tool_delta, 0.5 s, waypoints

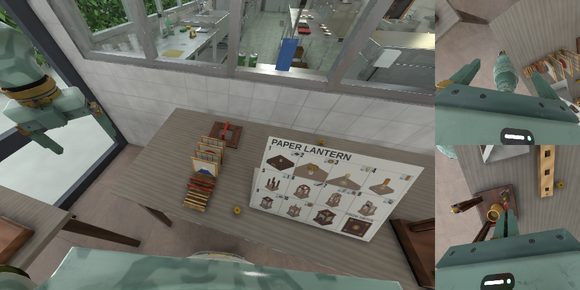R 708 363 95, -14 99 3, 25 0 97, 4. L -338 277 250, 0 100 0, 87 0 50, 110. Base. Camera 1413, 0 77 64, 100 0 0

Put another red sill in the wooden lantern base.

R480498622500499500496 L500500500 B500500500
